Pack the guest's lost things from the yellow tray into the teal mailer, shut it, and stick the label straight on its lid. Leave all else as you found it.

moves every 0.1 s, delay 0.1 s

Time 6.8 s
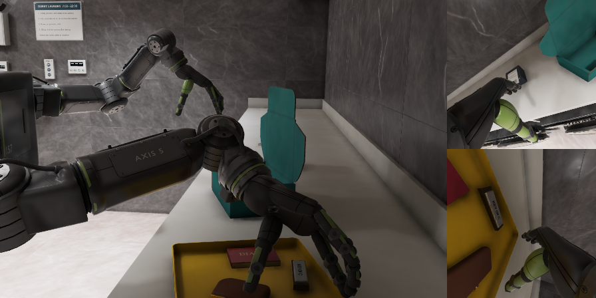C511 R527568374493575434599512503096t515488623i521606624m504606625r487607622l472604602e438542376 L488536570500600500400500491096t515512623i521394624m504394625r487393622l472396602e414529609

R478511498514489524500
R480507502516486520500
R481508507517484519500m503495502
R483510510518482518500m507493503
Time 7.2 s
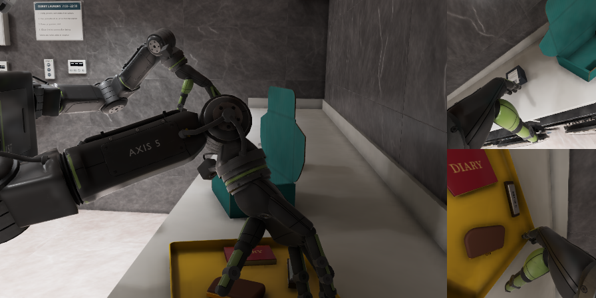C511 R519569374483584448590535527096t515488623i521606624m494612623r485606622l472604602e437539374 L487536570500600500400500491096t515512623i521394624m504394625r487393622l472396602e414529609

R485510512518480516500m510492503
R486509513518479513500m512492503r502501500
R489507513517479511500m512493503r502503499
R491501512515480507500m510495502r502502499
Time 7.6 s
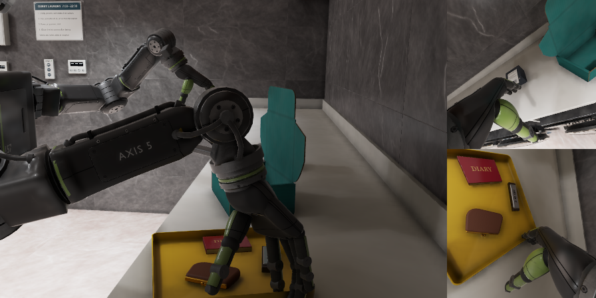C511 R514569380485594469571532563096t515488623i522606624m500603626r486606622l472604602e436539374 L488536570500600501400500491096t515512623i521394624m504394625r487393622l472396602e414529609

R492497513514481504500m510497501
R494493511514483502500i498500500m509500500
R496489510513485499500m507503499
R497488509511487497500i498499500m505505499
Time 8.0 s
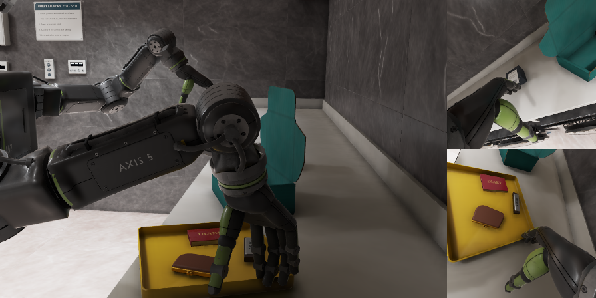C511 R513567384490598483555520581096t515488623i521606624m509600626r487607621l472604602e437539375 L488536570500600501400500491096t515512623i521394624m504394625r487393622l472396602e414529609

R497489507510489496500i499499500m502506499
R498490505509491496500m496504499
R498492504508492497500i500502499m495503499
R498493504506494497500m496502500e500497499
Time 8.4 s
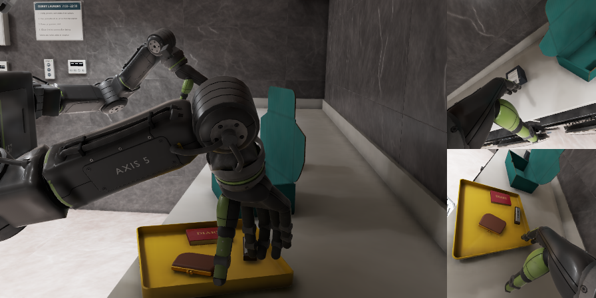C511 R512563387497600496542505590096t515488623i521602625m506606625r487607621l472604602e438539375 L488536570500600501400500491096t515512623i521394624m504394625r487393622l472396602e414529609

R499494503504496497500m498501500
R499496501503498498500
R499497501
hold
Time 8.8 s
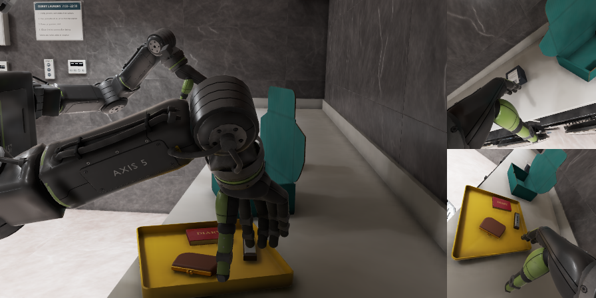C511 R512562388500600500539500592096t515488623i521602625m504607625r487607621l472604602e437538374 L488536570500600501400500491096t515512623i521394624m504394625r487393622l472396602e414529609

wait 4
R498498501500499500500
hold
hold
hold
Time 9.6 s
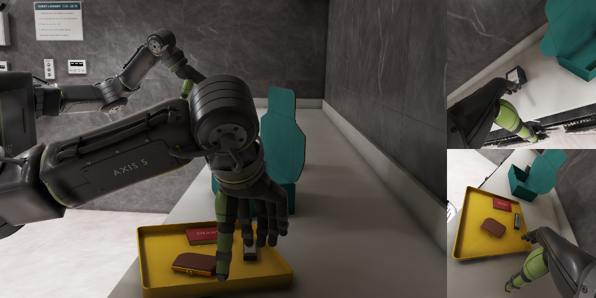C511 R512561388500600500538500592096t515488623i521602625m504607625r487607621l472604602e437538374 L488536570500600501400500491096t515512623i521394624m504394625r487393622l472396602e414529609

R499500504500505500500t500503501i500501500m500499500r500498500l500499501
R498502508499510500500t500509503i500498501m500497501r500495500l500496502
R498504510499514500500t500504501i500499500m500495500l500497502
R498504511500516500500t500510502i500495501r500494500l500496502
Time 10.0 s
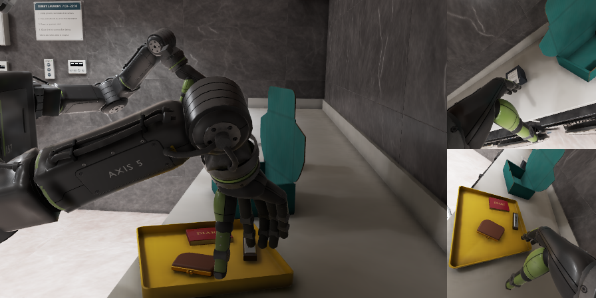C511 R512563392500600500552501585091t515494625i521598627m504602625r488602621l472601604e434541372 L488536570500600500400500491096t515512623i521394624m504394625r487393622l472396602e414529609

R499505513500517499500t500502500i500501499m500497500l501500500
R499505514500517499500t500503499i500498498m499495500r500494500l500498501
R498504514500517500500
R498504513500517500500t500502499i500496498m500495500r500494500l500494503
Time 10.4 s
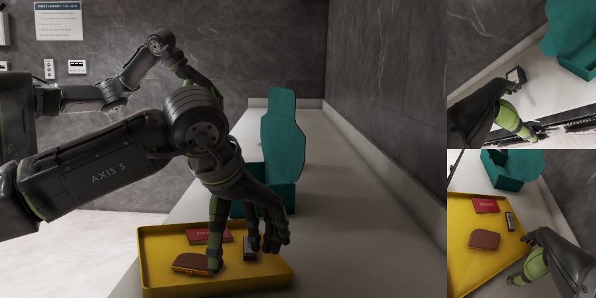C511 R511565397500600500572500569082t515499624i521593626m504597625r488595621l472599605e428544368 L488536570500600500400500491096t515512623i521394624m504394625r487393622l472396602e414529609

R498505513500517500500t500504500m500495500l500494503
R499507512500516500500t500505500i500497500m500495500r500496500l500498501
R499512509500512500500m500495500l500497501
R499516506500508500500t500507500i500496500m500499500
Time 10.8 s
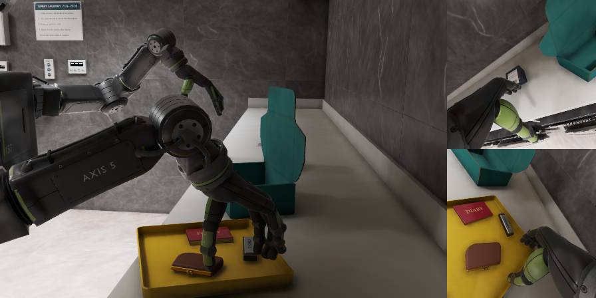C511 R511569402500600500584500554073t515503624i521590625m504592625r488591621l472594608e425546367 L488536570500600500400500491096t515512623i521394624m504394625r487393622l472396602e414529609

R499515503t500501500i500499500m500498500e495503498
R500512499i500501500e496501498
R504506492500501500500
R509501485
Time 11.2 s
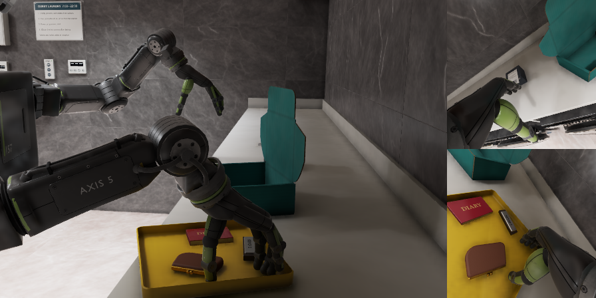C511 R513574400500600500586500550070t515505624i521590625m504590625r488590621l472592608e424547366 L488536570500600500400500491096t515512623i521394624m504394625r487393622l472396602e414529609

R512500480500502500500l501500500
R513500478
R513500477499502500500
R513500478499502500500t498499500
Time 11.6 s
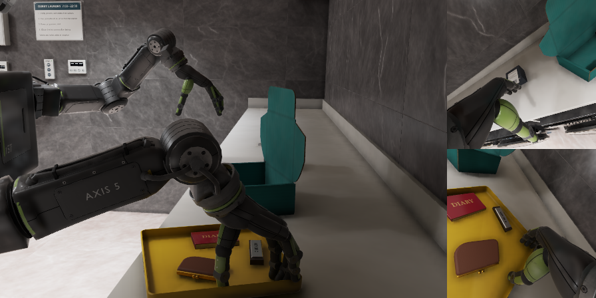C511 R519574391500600500588500548070t516504624i521590625m504589625r488590621l473592608e427546368 L488536570500600500400500491096t515512623i521394624m504394625r487393622l472396602e414529609

R513500477499502500500m500501500
R513500477499502500500r499500500
R513500478500502500500
R513500478500503500500
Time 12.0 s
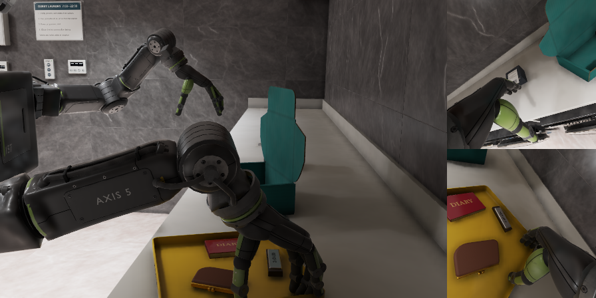C511 R524574383500600500589500546071t515504624i521590625m504589625r488590621l473592608e432545371 L488536570500600500400500491096t515512623i521394624m504394625r487393622l472396602e414529609

R512500479m499502501r498500501
R510499482499502500500t499500500
R505497491
R498493500500500500500r499500500
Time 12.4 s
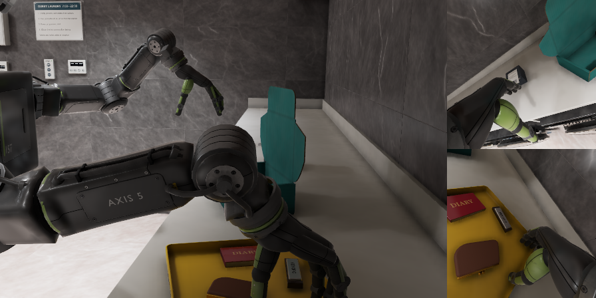C511 R528574376500600500590500544072t514504624i521590625m503590626r487590622l473592608e436543375 L488536570500600500400500491096t515512623i521394624m504394625r487393622l472396602e414529609

R494483506500497500500
R491475508500493500500t501500500m501500500
R488478510500488500500m501499499r501500500
R485487511500483500500
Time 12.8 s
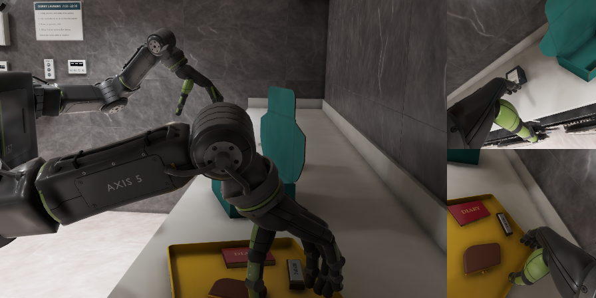C511 R524566380500600499583500556072t515504624i521590625m504590625r487590622l473592608e435540373 L488536570500600500400500491096t515512623i521394624m504394625r487393622l472396602e414529609

R484493511501481500500
R484494511501480500500
R485494512501480501500
R485494512500481501500
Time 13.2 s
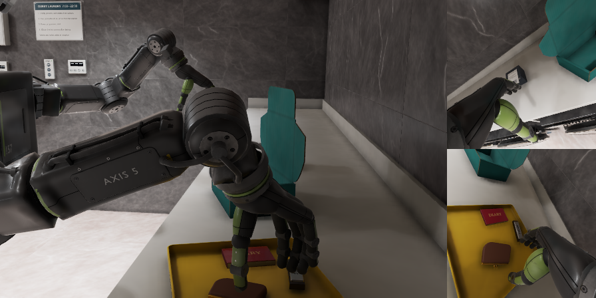C511 R518564384500600500566500575071t515504624i521590625m504590625r488590622l473592608e436540373 L488536570500600501400500491096t515512623i521394624m504394625r487393622l472396602e414529609

R485495512500481500500
R485495511501481500500
R487496509501484501500
R490496507500488500500
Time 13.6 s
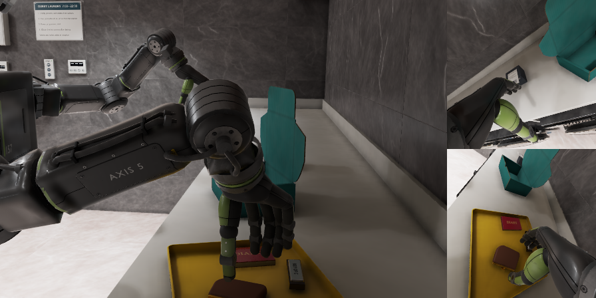C511 R512562388500600500543500590071t515504624i521590625m504590625r488590622l473592608e436540374 L488536570500600501400500491096t515512623i521394624m504394625r487393622l472396602e414529609

R493497505500493500500
hold
R498499501500499500500
hold
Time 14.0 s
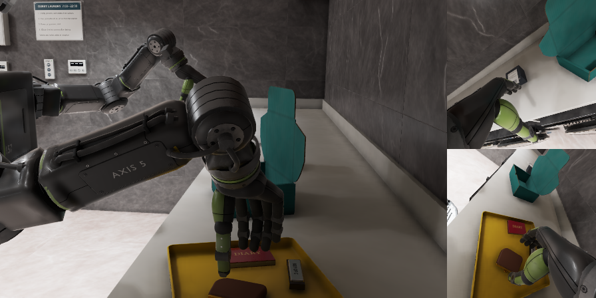C511 R511562389500600500537500593071t515504624i521590625m504590625r488590622l473592608e437540374 L488536570500600501400500491096t515512623i521394624m504394625r487393622l472396602e414529609

hold
R499513499500499500500
R499527499e498508498
R499528499501499501500
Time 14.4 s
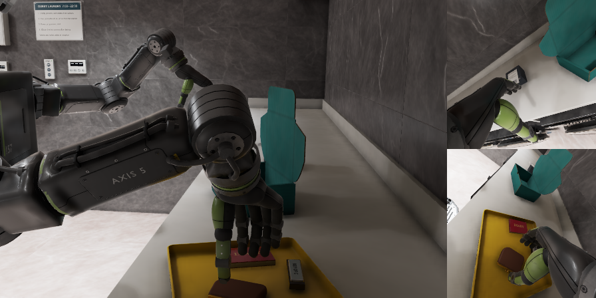C511 R511570389500600500536501593071t515504624i521590625m504590625r488590622l473592608e436542374 L488536570500600500400500491096t515512623i521394624m504394625r487393622l472396602e414529609

R499520499
R499514500
R499510501
R499506500
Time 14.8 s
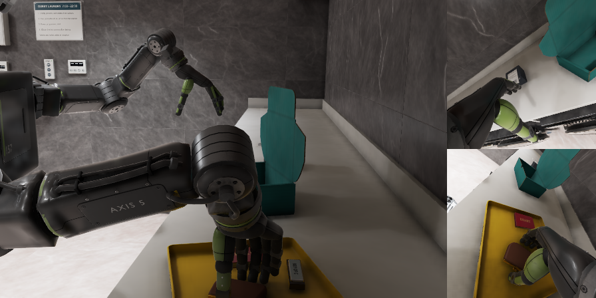C511 R511575389500600501535499594071t515504624i521590625m504589624r488590622l473592608e435544374 L487536570500600500400500491096t515512623i521394624m504394625r487393622l472396602e414529609

Rm500502501
R499506500i501500500
Rm499502502
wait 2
R499502499m499504502
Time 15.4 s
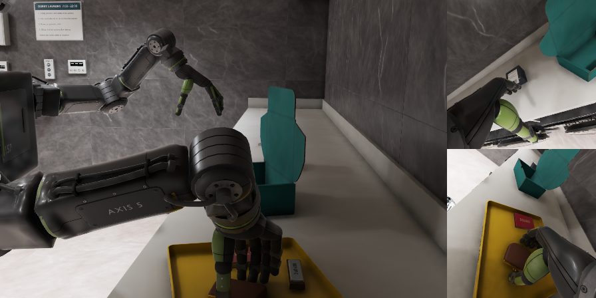C511 R511575389501600502535498594071t515503624i521590625m504588625r488590622l473592608e435545374 L487536570500600500400500491096t515512623i521394624m504394625r487393622l472396602e414529609

R499499499
hold
R499500500
Rt500507500i500493500m500496500r500495500l500493501
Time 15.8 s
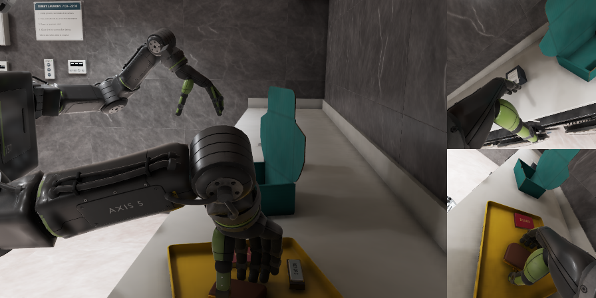C511 R511574389500600501535499594071t515504624i521589625m504590626r488590622l473591608e435544374 L488536570500600500400500491096t515512623i521394624m504394625r487393622l472396602e414529609

Rt500513500i500487500m500488500r500489500l500485501
R499500500t500512500i500487500r500489500l499486501
Rt500511500i500489500m500488499r500488499l499496500
Rt500501500i499499500m500501499r500499499
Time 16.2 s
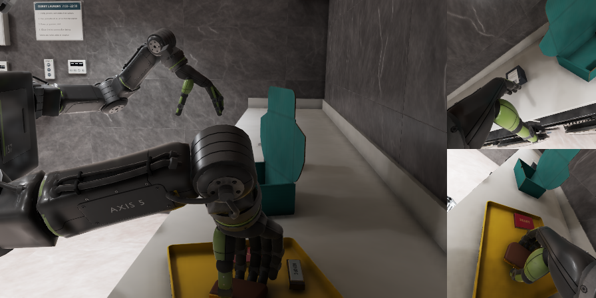C511 R511574389500600501535499594053t515510625i522578626m503579625r487578622l472578609e435544374 L488536570500600500400500491096t515512623i521394624m504394625r487393622l472396602e414529609

Rt500507500i499498500r500499500l500501500
Rt500512499i500497499m501502500
Rt500512499i500495499m501498500
R499498500t500512499i500493500m500496500l500498500
R499489500t500512499i500492500m500496500
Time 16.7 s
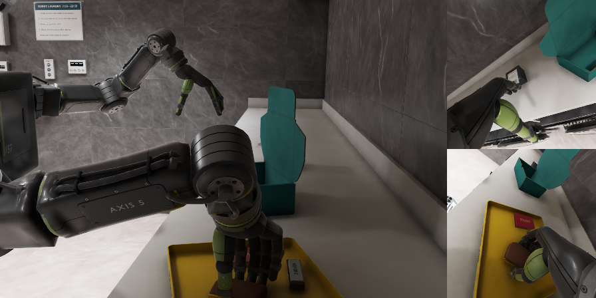C511 R511574389499600500535500594051t515514624i521580625m504580625r487579622l472578609e435544374 L488536570500600501400500491096t515512623i521394624m504394625r487393622l472396602e414529609

R499479500i500491499r500498499l500497500
R500475501t500512499i500491499m500496500r500498499
R499478501t501509498i500494499m500494499r500498500l500498500
R499485501t501506499i500495500m500494500r500499500
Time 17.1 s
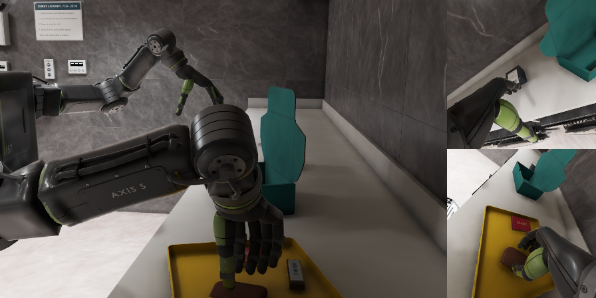C511 R511567389499600500535500594034t515525624i521571625m504576625r487577621l472575609e436541374 L488536570500600501400500491096t515512623i521394624m504394625r487393622l472396602e414529609

Rt500496501i500502501m500501500r500495500
Rm500499501
R499499500t499494501
Rt499495500i500504500m500501500r500502500l500503500
